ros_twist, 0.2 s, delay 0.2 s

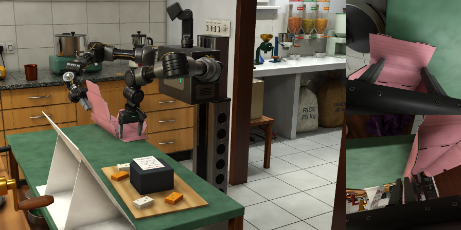R 570 -113 90, -18 79 -58, -98 -22 1, 6. L 470 186 17, 0 -24 -97, 100 -2 0, 84. Base. Camera 1227 1936 618, -47 -84 -26, -87 49 0

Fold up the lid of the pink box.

right_twist: {linear: {x: -0.049, y: -0.067, z: -0.014}, angular: {x: -0.68, y: -0.08, z: -0.24}}
right_gripper: {position: 0.068}
left_twist: {linear: {x: 0.000, y: 0.000, z: 0.000}, angular: {x: 0.00, y: 0.00, z: 0.00}}
left_gripper: {position: 0.084}
cmd_vel: {linear: {x: 0.000, y: 0.000}, angular: {z: 0.00}}
